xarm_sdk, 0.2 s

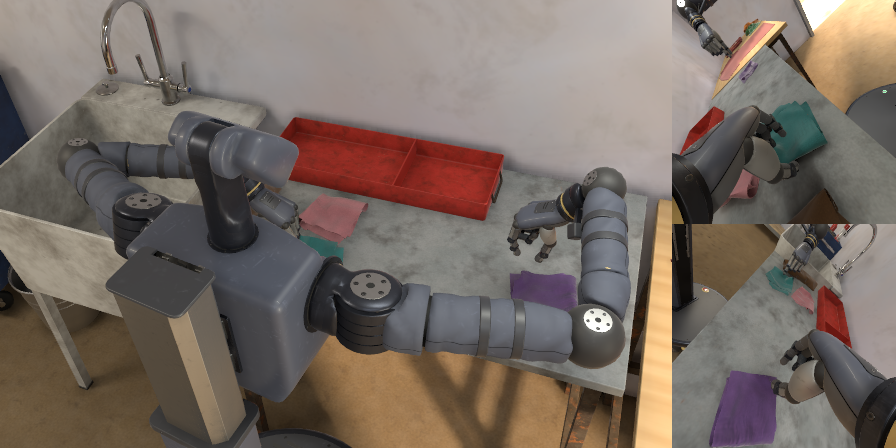R 465 -375 134, 0 0 -100, -1 100 0, 15, tips 15 26 124, 15 68 126, 7 44 75, -10 40 66, -22 39 60. L 351 140 41, 0 -9 -100, -3 100 -9, 28, tips 15 -17 124, 15 -77 126, 6 -44 74, -10 -40 66, -21 -39 59. Base. Camera -539 -555 1141, 62 38 -68, 48 -88 -6
right.set_servo_cartesian([465.4, -374.8, 134.1, 179.8, 0.0, -179.3])
right.set_gripper_position(135)
right.move_thumb(15.0, 25.7, 124.4)
right.move_index(15.3, 68.3, 125.9)
right.move_middle(6.5, 43.6, 74.5)
right.move_ring(-10.0, 40.2, 65.7)
right.move_little(-21.7, 39.4, 59.5)
left.set_servo_cartesian([351.0, 139.9, 41.2, -174.6, 0.0, -178.3])
left.set_gripper_position(251)
left.move_thumb(14.9, -16.8, 124.4)
left.move_index(15.3, -76.7, 125.6)
left.move_middle(6.2, -43.6, 74.2)
left.move_ring(-9.8, -40.5, 65.9)
left.move_little(-21.1, -39.4, 59.2)
base.move(0.0, 0.0, 0.0)

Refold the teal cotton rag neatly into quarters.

right.set_servo_cartesian([466.3, -373.8, 134.1, 179.8, 0.0, -179.4])
right.set_gripper_position(133)
right.move_thumb(15.1, 25.5, 124.4)
right.move_index(15.3, 68.2, 125.9)
right.move_middle(6.5, 43.9, 74.5)
right.move_ring(-10.1, 41.0, 66.0)
right.move_little(-21.2, 39.7, 58.8)
left.set_servo_cartesian([349.8, 140.0, 26.5, -174.6, 0.0, -178.3])
left.set_gripper_position(249)
left.move_thumb(15.0, -16.5, 124.4)
left.move_index(15.3, -76.9, 125.6)
left.move_middle(6.2, -43.5, 73.7)
left.move_ring(-9.8, -40.5, 66.0)
left.move_little(-20.8, -39.4, 59.2)
base.move(-0.1, 0.0, 0.0)
